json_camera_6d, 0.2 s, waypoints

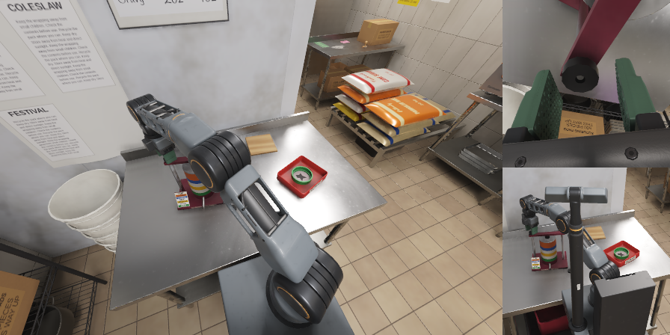R -311 -46 684, 0 66 75, 72 52 -46, 48. Base. Head -18 48. Camera 747, 0 -66 -75
{"arm": {"position": [-0.311, -0.046, 0.684], "rotation": [0.691, -0.540, 0.480, 0.723, 0.518, -0.457], "gripper": 0.048}, "base": [0.000, 0.000, 0.000], "head": [-0.317, 0.843]}

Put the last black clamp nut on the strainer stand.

{"arm": {"position": [-0.287, -0.036, 0.666], "rotation": [0.618, -0.588, 0.522, 0.786, 0.464, -0.408], "gripper": 0.050}, "base": [0.000, 0.000, 0.000], "head": [-0.316, 0.843]}
